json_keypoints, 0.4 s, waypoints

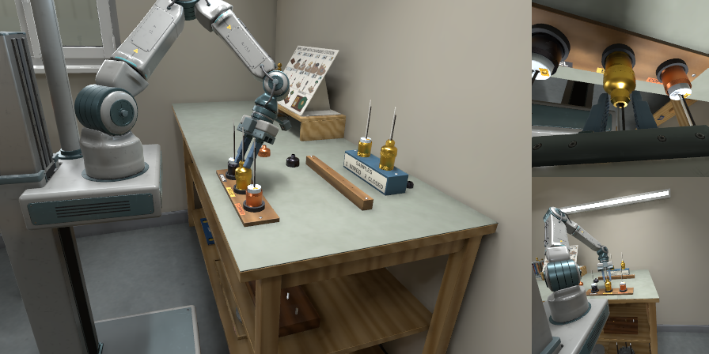R 393 -54 99, -45 -21 -87, 43 -90 -1, 31. Base. Camera 215 -931 432, 25 89 -39, 97 -26 2
{"arm": {"points": [447.7, -29.3, 203.4, 382.5, -31.4, 99.6, 404.1, -77.2, 99.3]}, "base": [0.0, 0.0, 0.000]}

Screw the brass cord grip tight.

{"arm": {"points": [448.7, -31.3, 198.8, 386.9, -38.3, 94.8, 399.7, -69.5, 94.8]}}
